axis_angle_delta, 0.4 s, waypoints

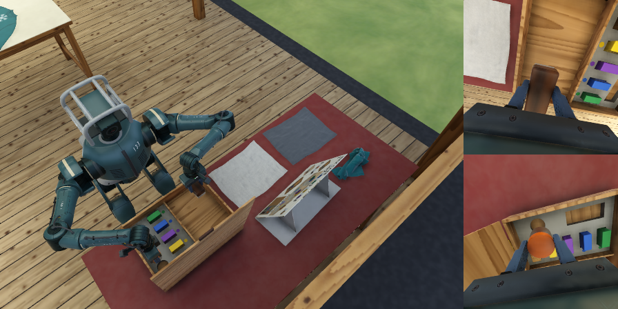R 519 -139 163, 0 0 -100, -100 1 0, 49. L 379 175 169, 1 0 -100, 0 -100 0, 45. Base. Camera 1076 -135 1485, -45 34 -82, 64 77 -3

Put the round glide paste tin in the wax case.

right position: -0.1 0.1 0.0; rotation: -0.05 0.64 -0.76 0.3; gripper: 4.5
left position: -0.1 0.0 0.1; gripper: 4.0
base: 0.0 -0.6 0.0
